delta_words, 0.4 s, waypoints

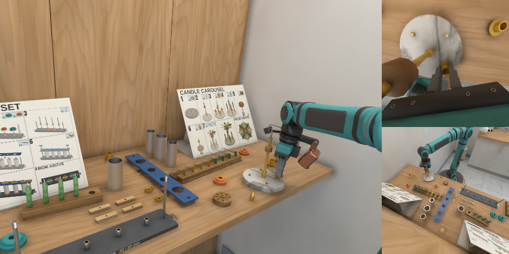R 362 467 957, -6 100 4, 53 0 85, 17. Camera 517, 3 32 95, 100 -8 0

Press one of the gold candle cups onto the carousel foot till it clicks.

R down 11 near 1 tipnear 1 close 17
